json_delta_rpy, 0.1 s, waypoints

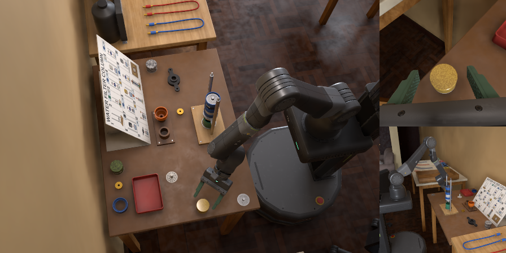R 596 207 80, 52 51 -68, 71 -71 1, 74. Base. Camera 768 539 1499, -11 -42 -90, -98 19 3

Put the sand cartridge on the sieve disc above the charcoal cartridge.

{"arm": {"position": {"x": 0.7, "y": 3.0, "z": -8.2}}, "base": {"forward": 0.2, "left": -0.1, "turn_left": 0.0}}
